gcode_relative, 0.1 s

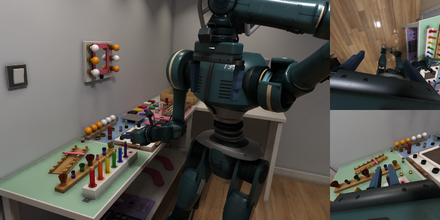R 297 -307 144, 24 -93 -28, -97 -25 1, 19. L 379 173 438, 0 0 -100, 0 -100 0, 110. Base. Camera 894 518 556, -68 -68 -27, -71 70 5

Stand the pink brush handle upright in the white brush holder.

T1 G91 G1 X7.3 Y-11.0 Z5.3 A3.6 B1.4 C1.3 S19.4
